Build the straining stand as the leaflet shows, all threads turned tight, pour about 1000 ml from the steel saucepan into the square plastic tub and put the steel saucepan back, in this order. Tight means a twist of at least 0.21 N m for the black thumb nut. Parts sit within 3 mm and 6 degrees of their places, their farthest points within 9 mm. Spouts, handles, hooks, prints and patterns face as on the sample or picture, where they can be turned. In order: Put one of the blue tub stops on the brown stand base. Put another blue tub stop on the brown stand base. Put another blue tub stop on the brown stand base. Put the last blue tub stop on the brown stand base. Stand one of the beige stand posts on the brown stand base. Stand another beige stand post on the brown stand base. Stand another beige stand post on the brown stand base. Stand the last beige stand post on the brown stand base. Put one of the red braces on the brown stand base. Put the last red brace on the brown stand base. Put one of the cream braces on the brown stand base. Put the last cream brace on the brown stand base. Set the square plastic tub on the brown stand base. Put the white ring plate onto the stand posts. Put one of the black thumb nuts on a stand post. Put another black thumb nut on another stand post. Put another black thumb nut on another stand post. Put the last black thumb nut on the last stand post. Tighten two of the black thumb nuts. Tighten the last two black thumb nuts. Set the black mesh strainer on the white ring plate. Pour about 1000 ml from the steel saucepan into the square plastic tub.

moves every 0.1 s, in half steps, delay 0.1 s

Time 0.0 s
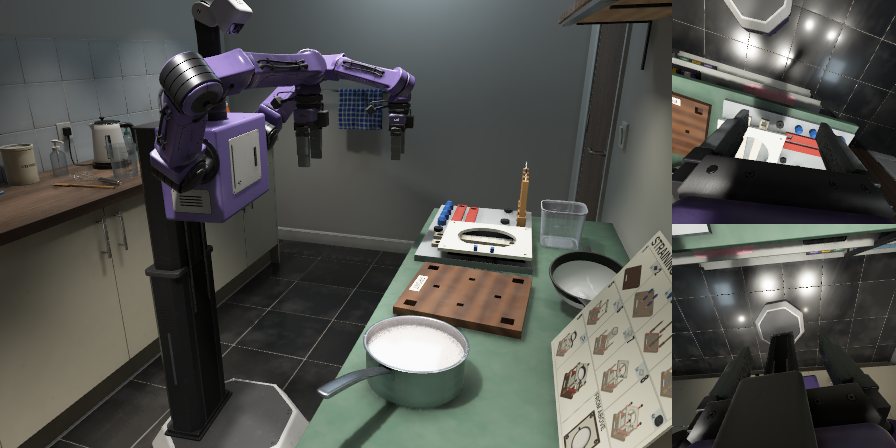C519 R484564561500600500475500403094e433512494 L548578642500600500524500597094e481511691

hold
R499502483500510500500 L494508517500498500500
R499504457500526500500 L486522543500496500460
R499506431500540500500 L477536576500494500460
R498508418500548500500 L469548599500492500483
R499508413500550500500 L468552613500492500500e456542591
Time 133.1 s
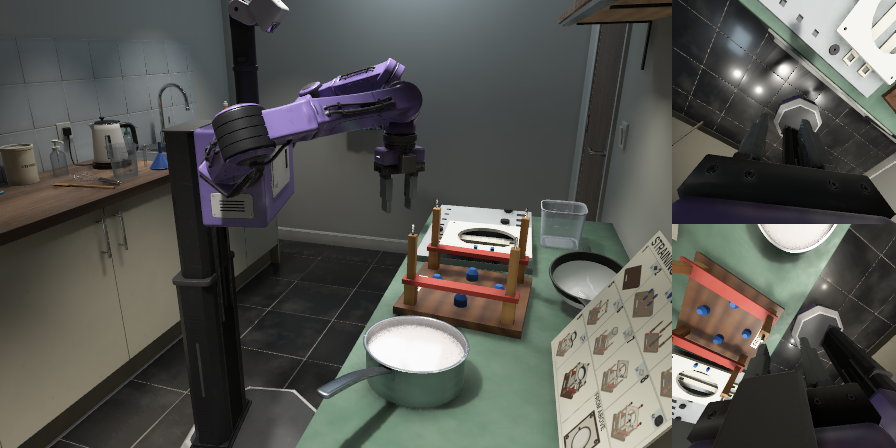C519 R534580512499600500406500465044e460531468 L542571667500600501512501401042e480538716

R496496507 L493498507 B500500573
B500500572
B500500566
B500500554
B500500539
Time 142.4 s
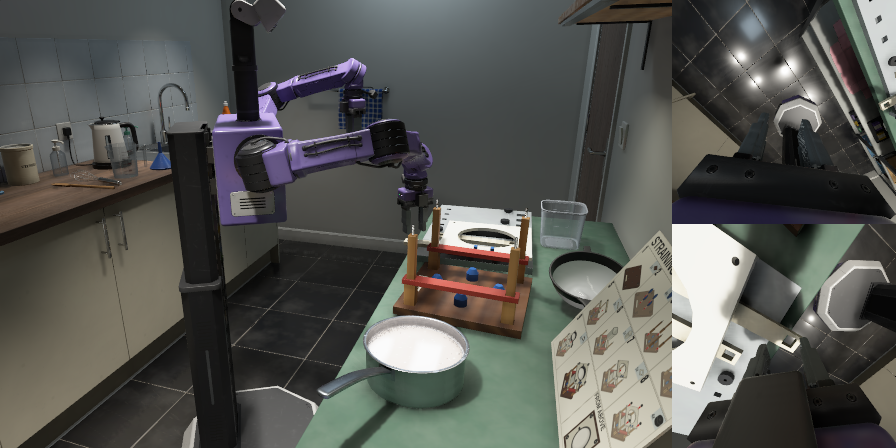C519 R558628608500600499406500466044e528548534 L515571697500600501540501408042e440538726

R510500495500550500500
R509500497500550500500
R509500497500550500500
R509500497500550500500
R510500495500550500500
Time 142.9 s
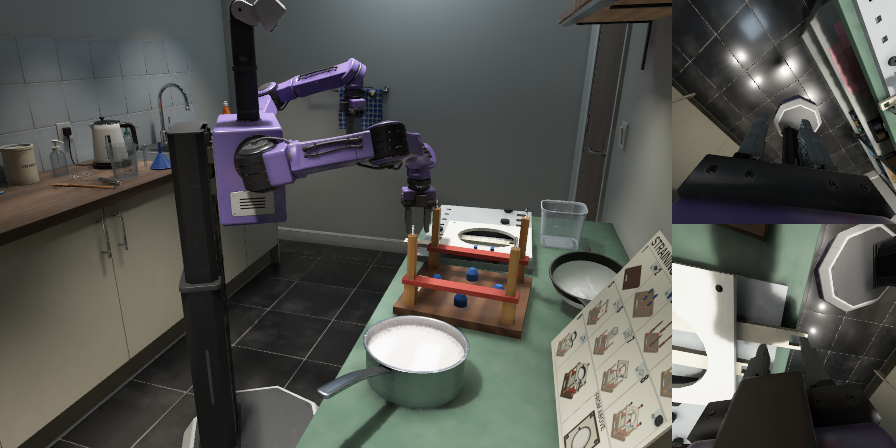C519 R560628607500600499400500498044e528549534 L515571697500600501540501408042e440538726

R510500495500550500500
R510500495500550500500
R509498497500550500500
R509498497500550500500
R509498497500550500500
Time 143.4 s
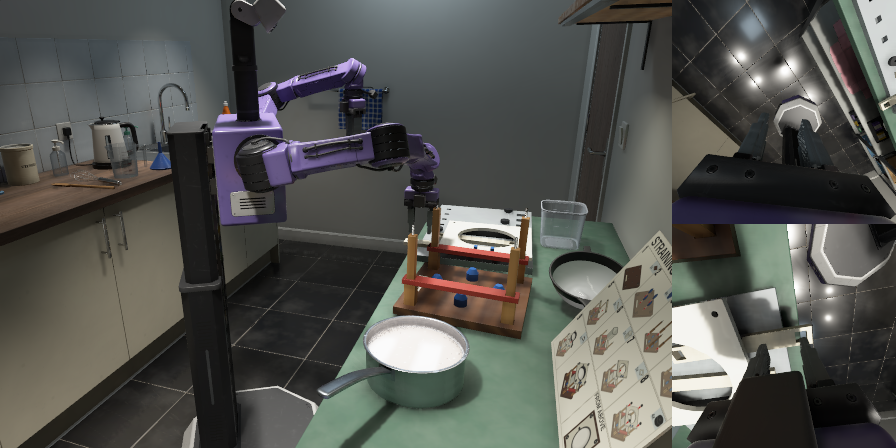C519 R562628607500600499406500533044e528550534 L515571697500600501540501408042e440538726

R509500497500550500500
R509500497500550500500
R509500497500550500500
R512500496500550500500
R512500496500550500500
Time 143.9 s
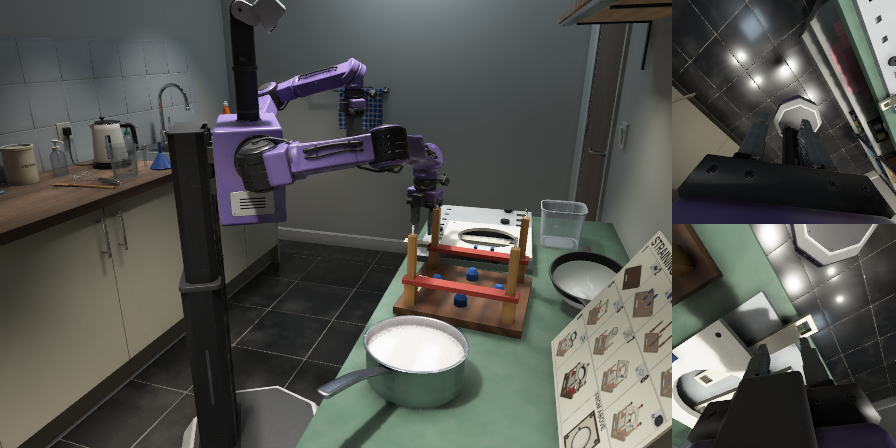C519 R564628606499600500426500567044e528551534 L515571697500600501540501408042e440538726

R510500495500550500500
R509500497498548499500
R509500497498548499500
R509500497500550500500
R510500495501550498500
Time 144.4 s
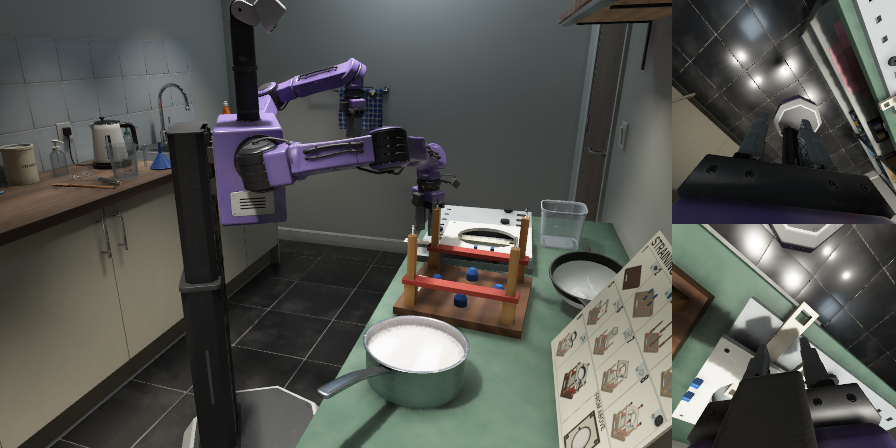C519 R566628605499600499454500589044e529551534 L515571697500600501540501408042e440538726

R510500495501550498500
R510500495500550500500
R509500497500550500500
R509500497500550500500
R509500497500550500500
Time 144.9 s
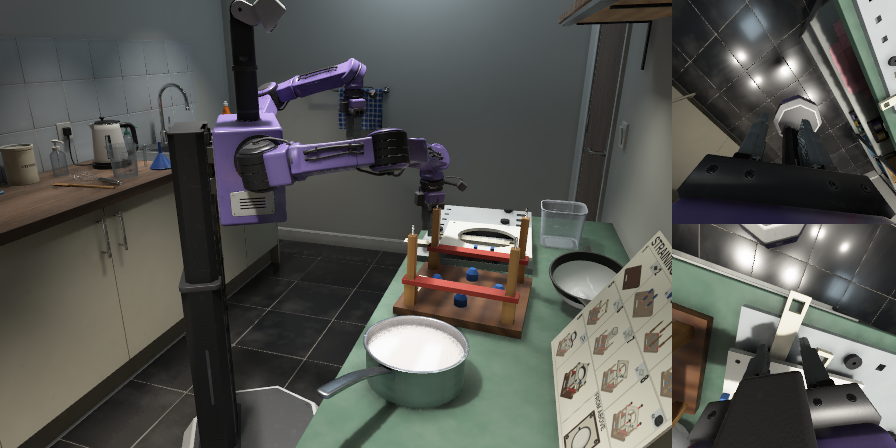C519 R568628604499600500488500599044e529552533 L515571697500600501540501408042e440538726

R509500497500550500500
R509500497500550500500
R509500497500550500500
R509500497500540500500
R507500497500526500500
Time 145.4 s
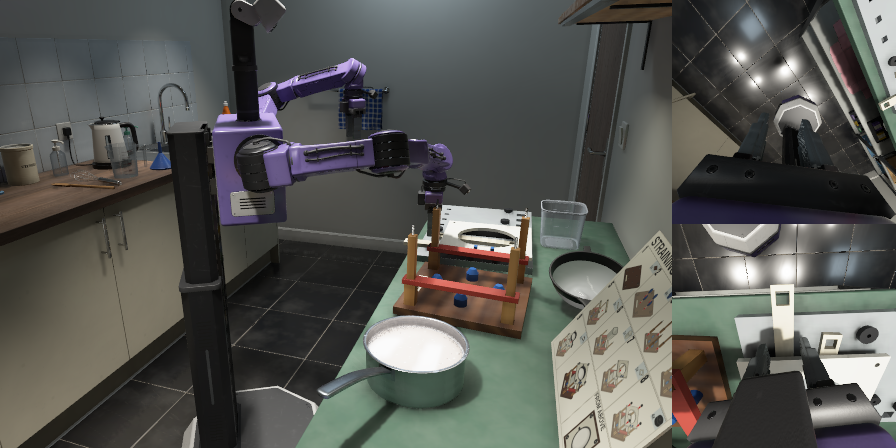C519 R570628604499600500524500597044e529553533 L515571697500600501540501408042e440538726

hold
hold
hold
R497518501
R497538501
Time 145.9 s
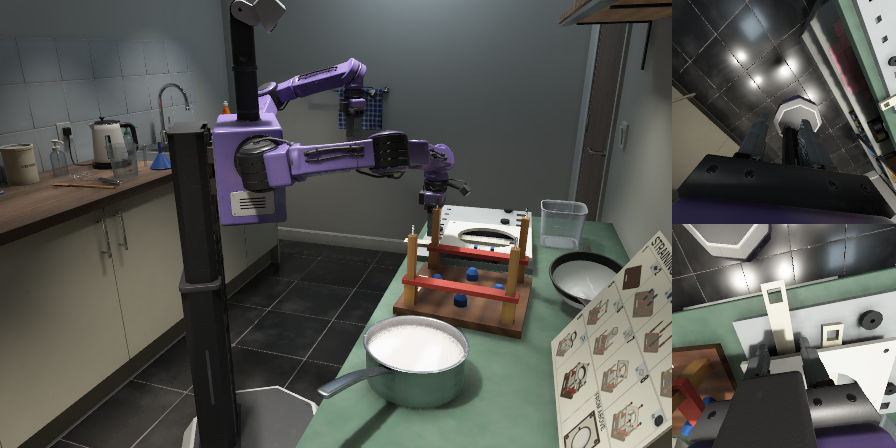C519 R571628603499600500535500594044e529554533 L515571697500600501540501408042e440538726

R498556499
R498558499
R500540500
R500522500
hold
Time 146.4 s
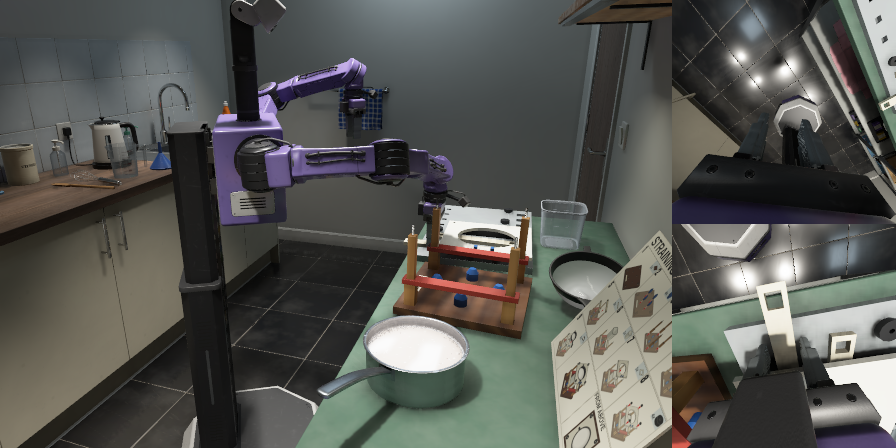C519 R571637603499600500535500594044e529559534 L515571697500600501540501408042e440538726

hold
hold
R500500500498502499460
R500500500500502500460
R500500500500500500464
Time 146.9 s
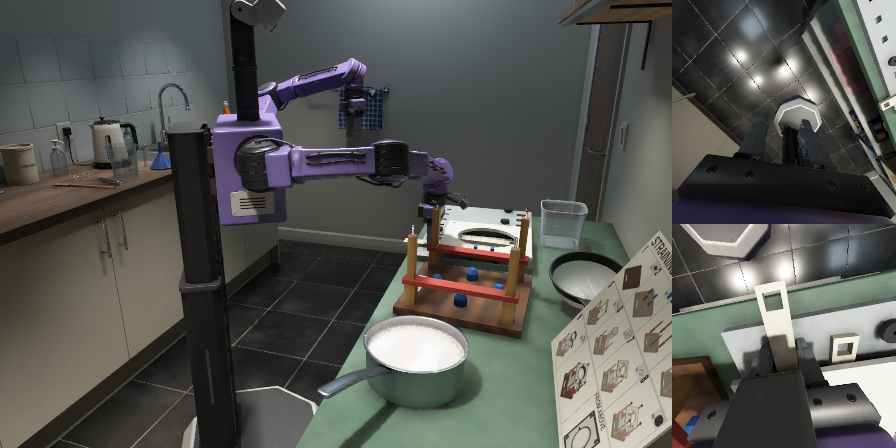C519 R571638603500600500535500594031e529559535 L515571697500600501540501408042e440538726

R500500500500500500500
hold
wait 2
R487496501
R475494505
R461494508
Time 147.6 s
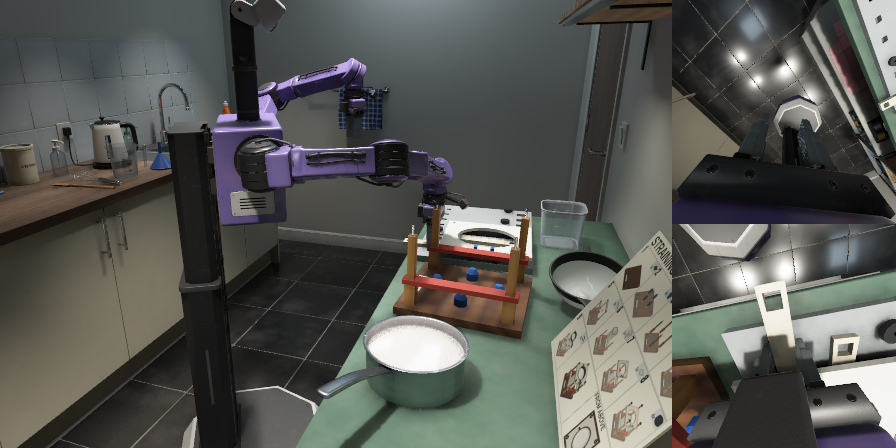C519 R571638603500600500535500594031e529559535 L515571697500600501540501408042e440538726

R457496511
R455498511
R455498511
R453498510
R453498510
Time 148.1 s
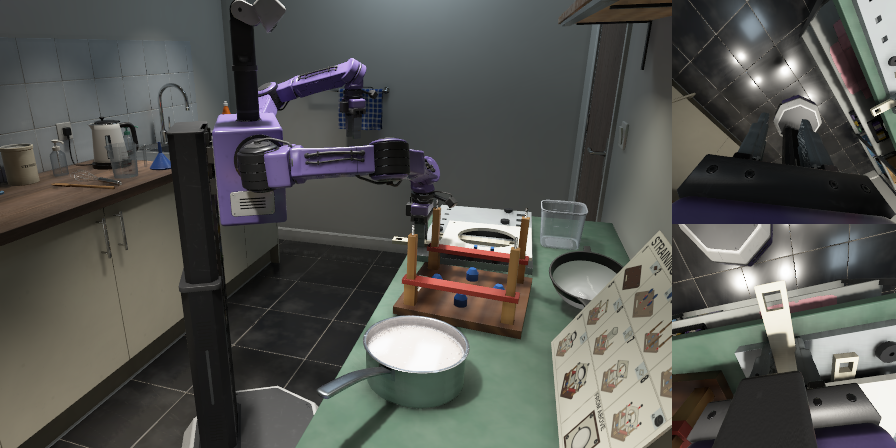C519 R561637606500600500535500594031e529558532 L515571697500600501540501408042e440538726

R453500510
R453500510e500506493
R452500512e500508496
R453500510e500506496
R452498512e500500500
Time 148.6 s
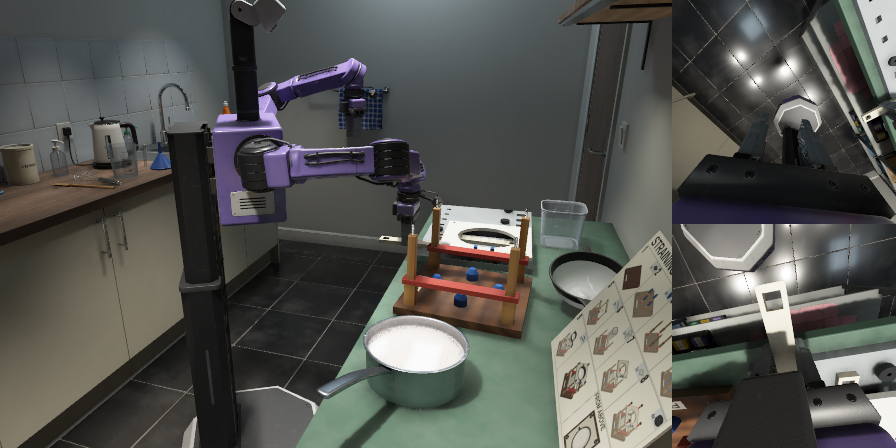C519 R552637608500600500535500594031e529558531 L515571697500600501540501408042e440538726

R453500510e500498500
R452500512e500500500
R455498511e500494504
R455500511e500496507
R453500510e500498507
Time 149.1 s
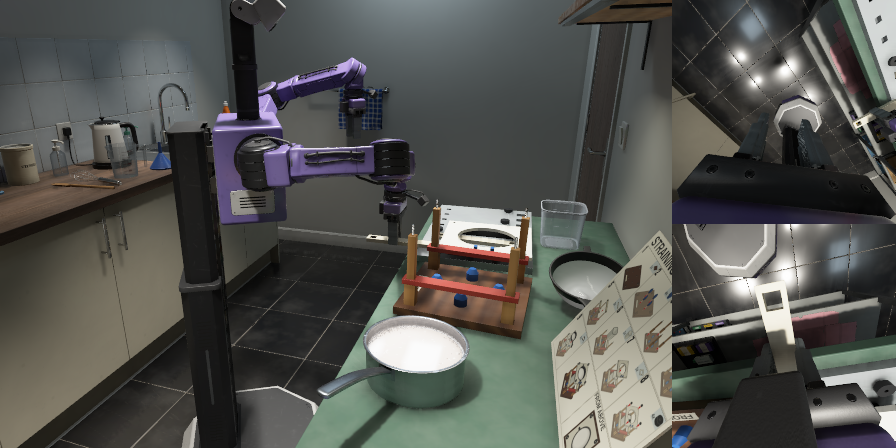C519 R542637610500600500535500594031e529557531 L515571697500600501540501408042e440538727

R455498511
R453498510
R453500510
R453500510
R453500510
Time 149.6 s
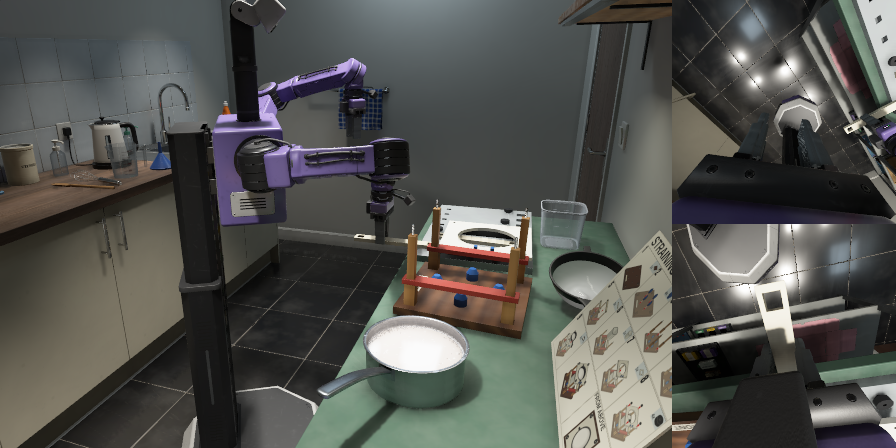C519 R534637612500600500535500594031e529557532 L515571697500600501540501408042e440538726

R452500512
R454500513
R454500513
R455500511
R457498508
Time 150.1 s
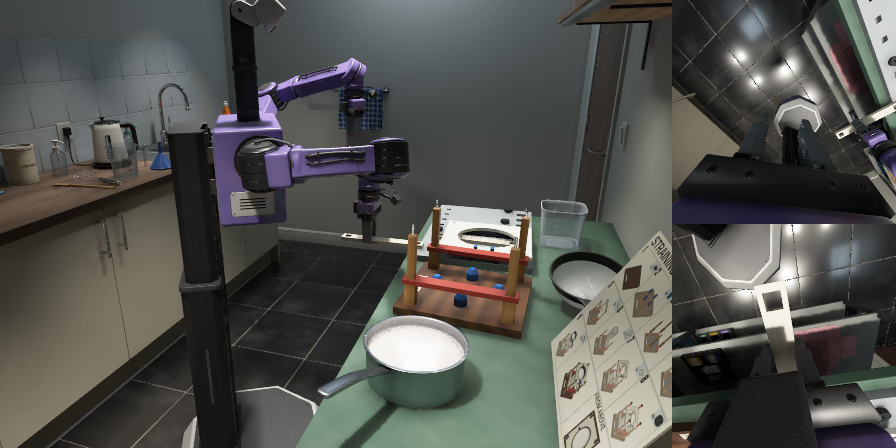C519 R523637615500600500535500594031e529557535 L515571697500600501540501408042e440538726

R477498495
R501498479
R530500460
R545500448
R557500441
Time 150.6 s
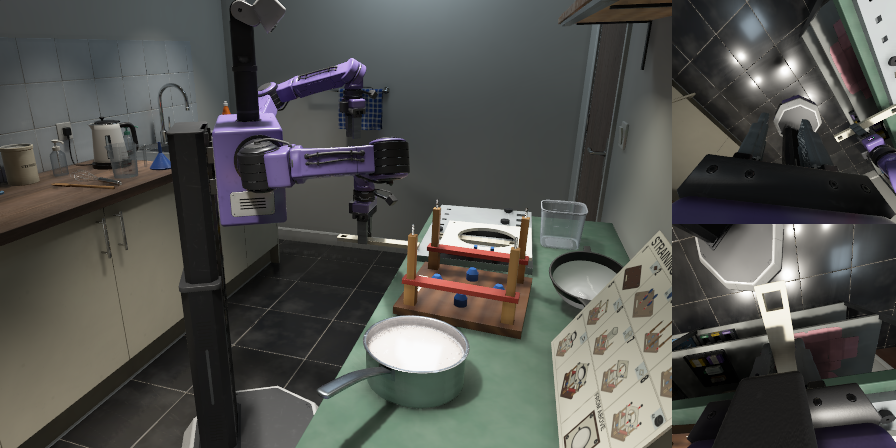C519 R520637613500600500535500594031e529557533 L515571697500600500540500408042e440538726

R558500440
R559500441
R559500441
R559500441
R559500441
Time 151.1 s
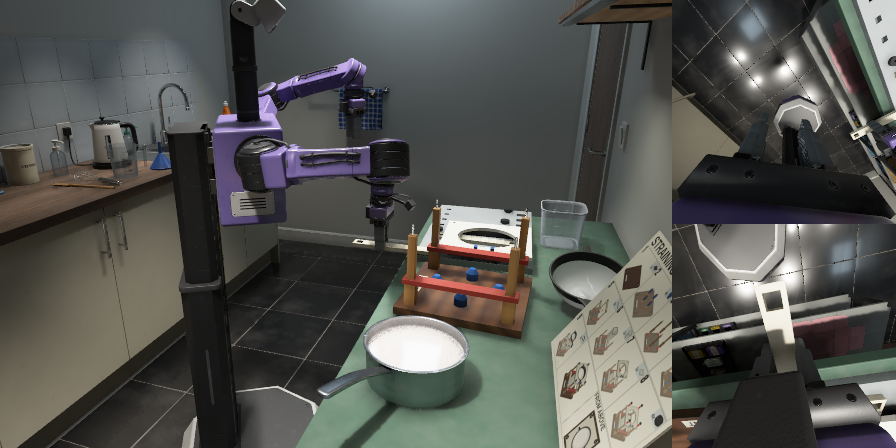C519 R532637601499600500535500594031e527556521 L515571697500600500540501408042e440538726

R559498441
R559498441
R559498441
R559500441
R558500442
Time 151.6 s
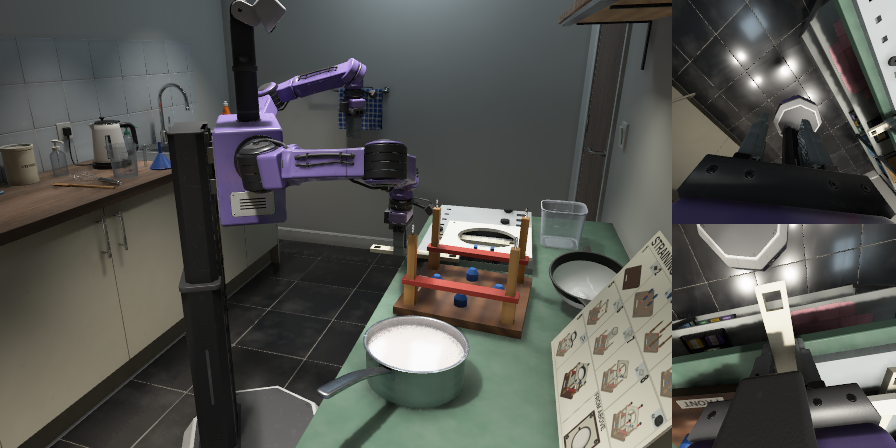C519 R546637588499600500535500594031e525555512 L515571697500600500540501408042e440538726

R555496445
R538474456
R521448471
R517422492498510499500
R523408508498522499500
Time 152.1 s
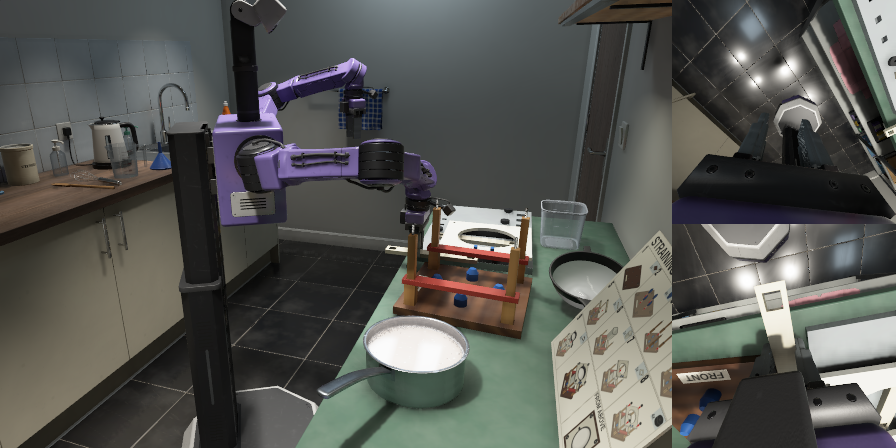C519 R555633578500600500535500594031e522553506 L516571696500600501540501408042e440538726

R537406517500536500500
R547408519500544500500
R555416511500548500500
R558422499500550500500
R556428484500550500500
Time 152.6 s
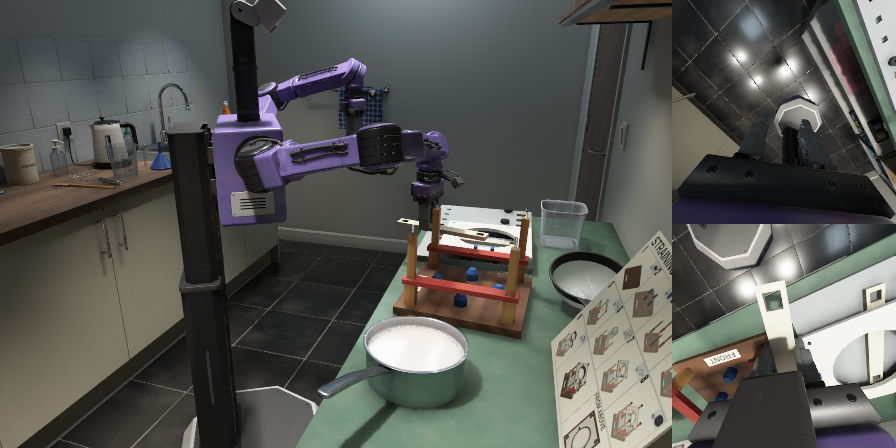C519 R563614581500600500559500581031e522546509 L515571697500600501540501408042e440538726

R556434469500550500500
R554440456500550500500
R555444447498550499500
R555450440498550499500
R557452434498550499500
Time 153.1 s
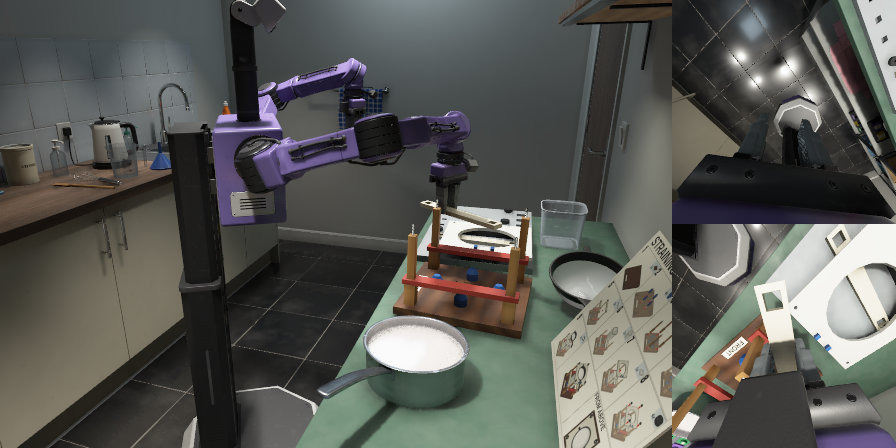C519 R574601574499600500583500555031e521541510 L515571697500600501540501408042e440538726

R554456430500550500500
R553458425501550498500
R553460422501550498500
R552464419498550499500
R551466416498548499500
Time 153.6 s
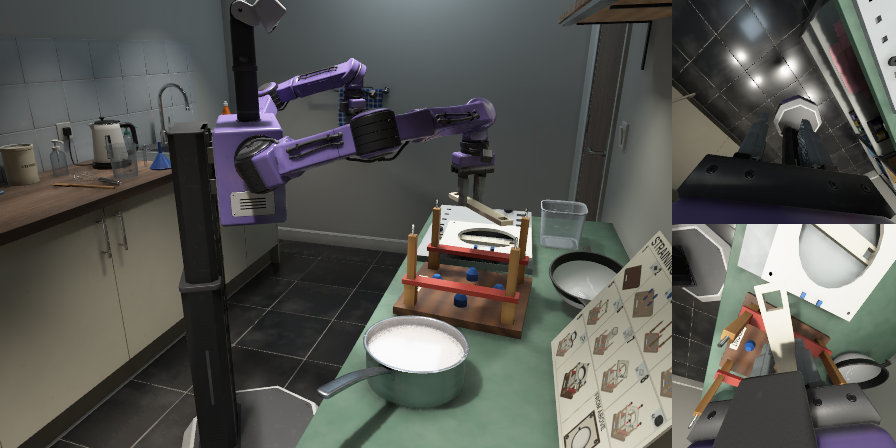C519 R586593559500600501597500522031e519539508 L515571697500600501540501408042e440538726

R551470416498548499500
R551474414500550500500
R552482412500550500500
R551488409500550500500
R552496408498548499500
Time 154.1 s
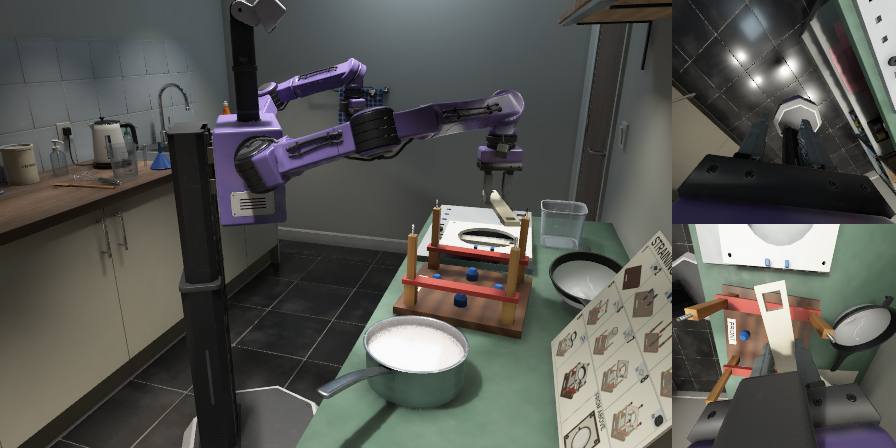C519 R596587542500600501599500487031e519538508 L515571697500600501540501408042e440538726

R548500410498548499500
R543504418498542499500
R530504443498530499500
hold
hold
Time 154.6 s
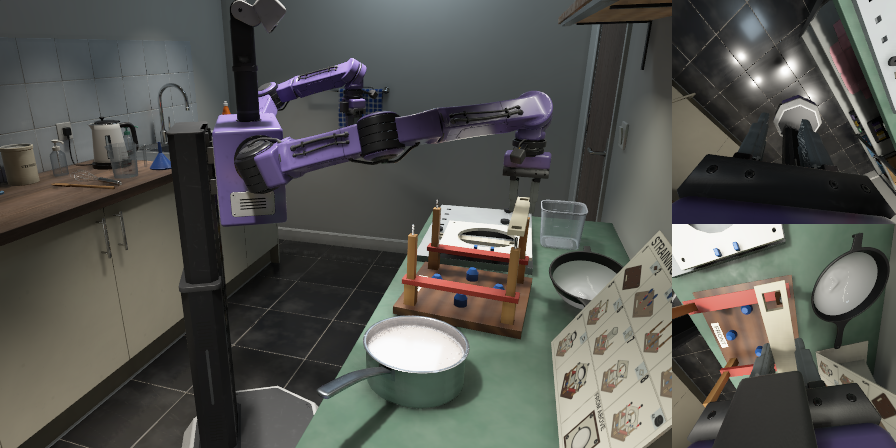C519 R605587526500600500591500459031e522541513 L515571696500600501540501408042e440538726

R501498498
hold
hold
hold
R500510500
R500522500
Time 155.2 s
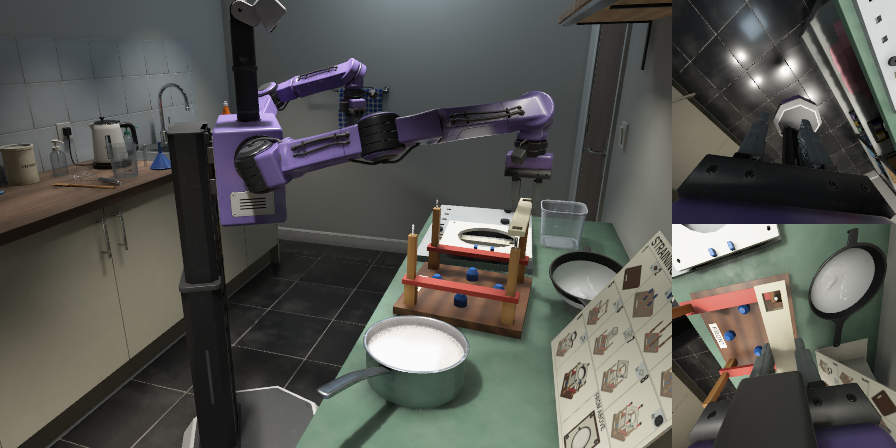C519 R606587525500600500591500458031e523541514 L515571697500600501540501408042e440538726

R498536499502502501500
R498542499
R498540499
R500532500500500500500
R500524500
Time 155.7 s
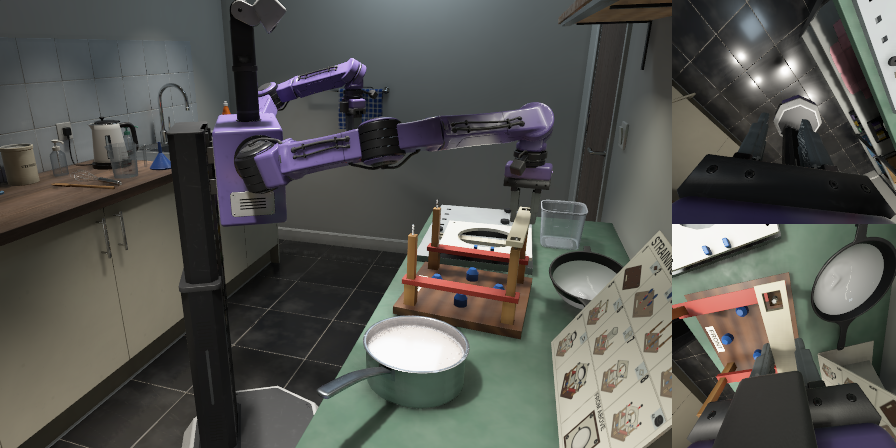C519 R606594525500600500590500457031e523544512 L515571697500600501540501408042e440538726

R499520502
hold
hold
hold
hold
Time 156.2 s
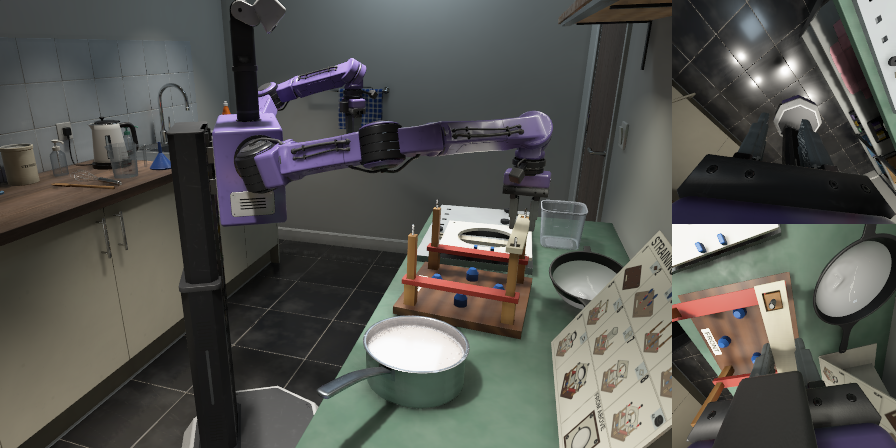C519 R606598525500600500591500458031e523546511 L515571697500600501540501408042e440538726

hold
hold
hold
R500526500
R500554500
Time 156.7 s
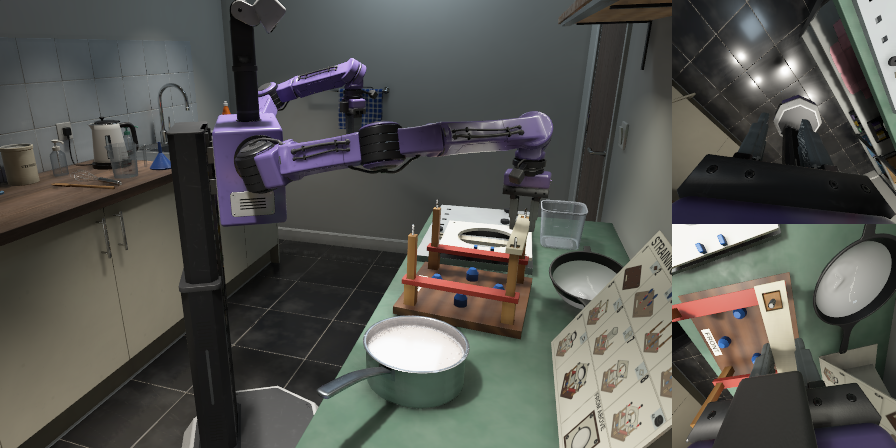C519 R606598525500600500591500457031e523546511 L515571697500600501540501408042e440538726

R500582500
R500592500
R500590500
R500582500
R498564499
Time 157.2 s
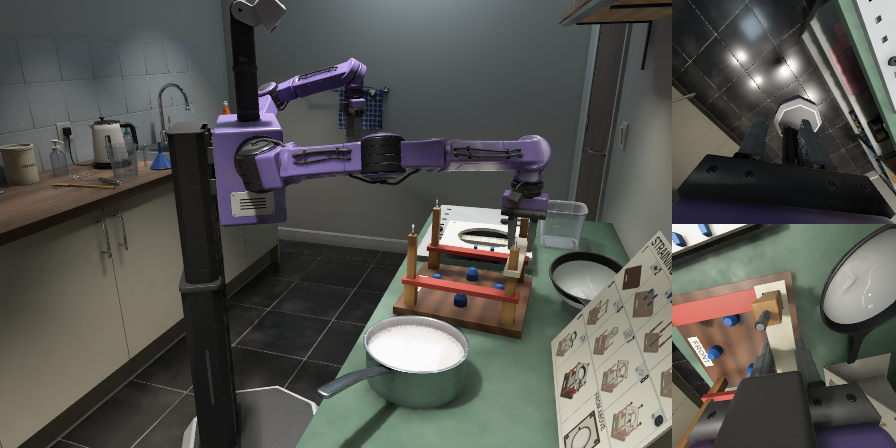C519 R606612525500600500590500457031e523552509 L515571697500600501540501408042e440538726

R498544499
R500524500
hold
hold
hold
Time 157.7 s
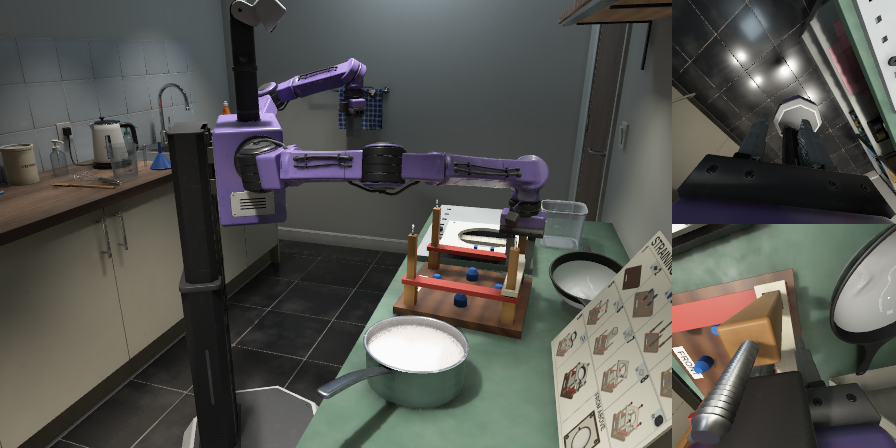C519 R606621525500600501591500457031e524556509 L515571697500600501540501408042e440538726

hold
R498502499499500502511
hold
hold
hold
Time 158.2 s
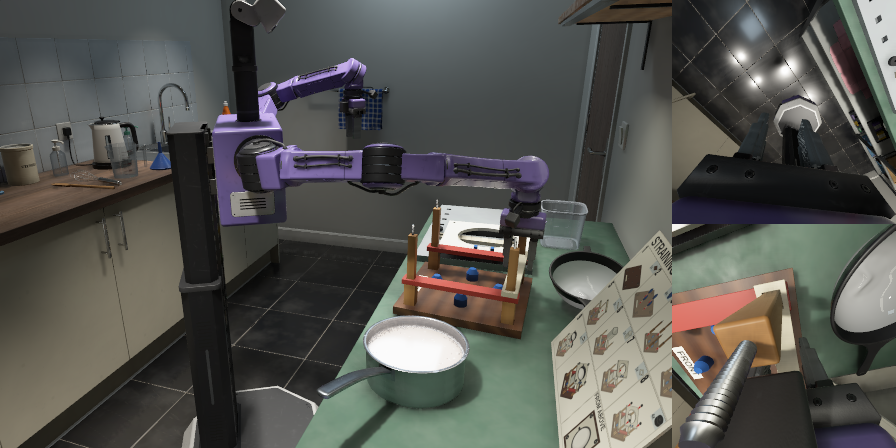C519 R606622525500600501590501457042e524556509 L515571697500600501540501408042e440538726

R500482500
R500452500
R496428507498496499500
R483422520500488500500
R465436539500478500500
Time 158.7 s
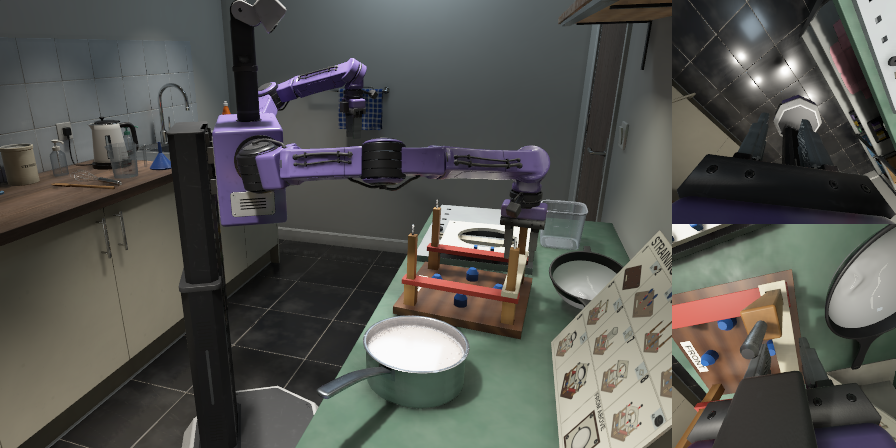C519 R605614525500600500591500458042e523554509 L516571696500600501540501408042e440538726

R448458562500466500500
R440478578500456500503
R440492590500452500500
R447500597500450500500
R454508601499450502500
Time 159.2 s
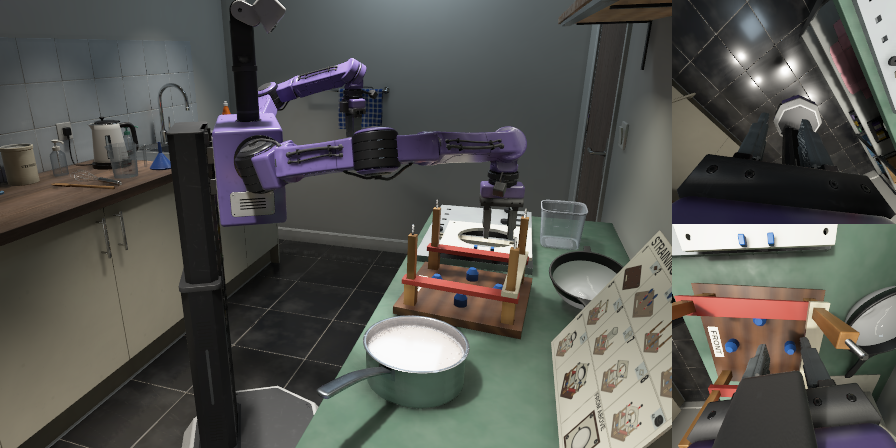C519 R595607539500600500599500483045e520547503 L515571696500600501540501408042e440538726

R462514604501450503500
R468518605501450503500
R471522608502450501500
R473524609500450500500
R475526610501452498500
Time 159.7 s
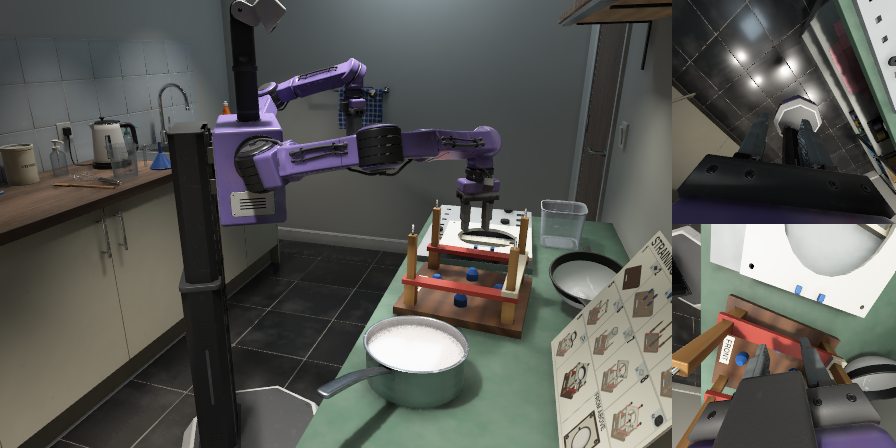C519 R588610558499600500599501515045e522546508 L515571697500600501540501408042e440538726

R477526609500452500500
R479528610502452501500
R482528610502450501500
R482530610502450501500
R482530610501450498500
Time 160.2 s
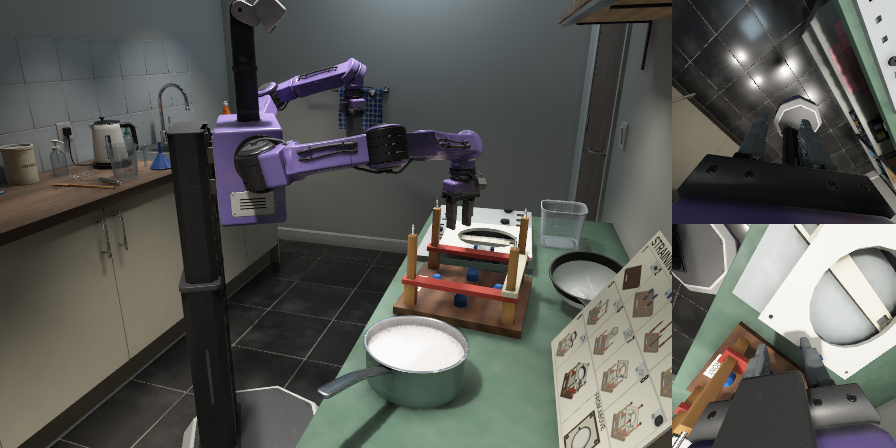C519 R583616583499600500586501551045e526548521 L515571697500600501540501408042e440538726

R484530611501452498500
R484532611501450498500
R485534609500452500500
R487538608500450500500
R490538605501452498500
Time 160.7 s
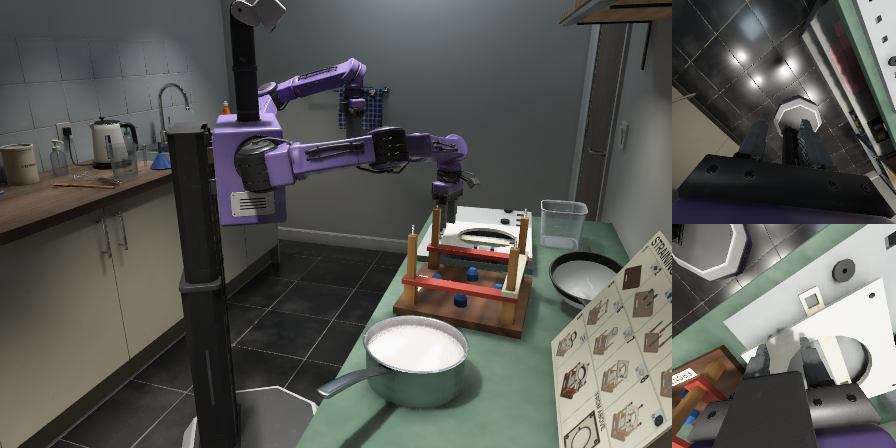C519 R580622603499600500565501576045e529552539 L515571697500600501540501408042e440538726

R489536598501456498500
R492528576501466498500
R494518546501480498500
hold
R501502503
